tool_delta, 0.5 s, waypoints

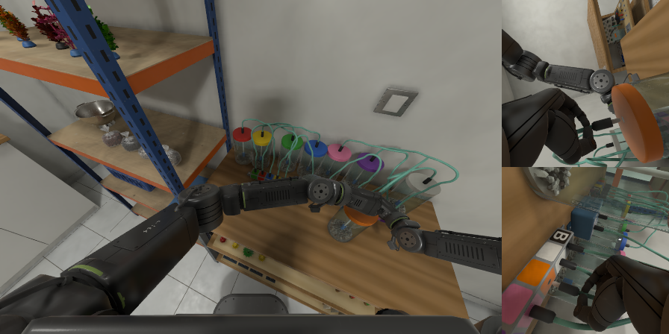R 488 586 338, 52 46 71, -78 -8 62, 0, tips 15 30 91, 16 44 92, 6 38 52, -8 37 47, -18 36 43. L 358 440 251, 77 44 46, -58 20 79, 0, tips 15 -31 91, 16 -44 93, 6 -38 53, -9 -36 47, -18 -35 43. Base. Head 0 49. Camera 672, 0 75 66, 100 0 0

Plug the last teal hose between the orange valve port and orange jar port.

R509499505500500500501t502515491i504484489m500500500r500500500l500499500 L510503504500500500501t504476480i506523478m500500500r500500500l501501501 B500500500 E501500
